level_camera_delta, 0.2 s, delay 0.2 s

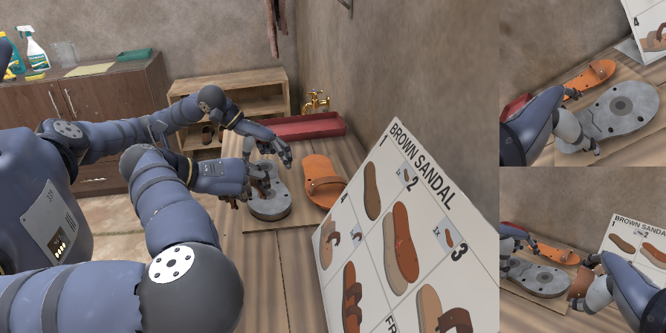R -59 396 590, 26 87 41, 96 -30 2, 61, tips 15 9 124, 24 85 125, 7 85 125, -10 42 56, -22 41 51. L -13 460 785, 6 98 -19, -100 6 0, 96, tips 15 12 123, 23 -106 124, 6 -106 125, -10 -40 66, -22 -39 59. Camera 518, -6 50 86, 99 12 0

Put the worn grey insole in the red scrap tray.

R498501490499500499485t502538492i498480497m500482496r500500500l500500500 L494503500504498504500t500500500i499500500m500500500r500500500l500500501
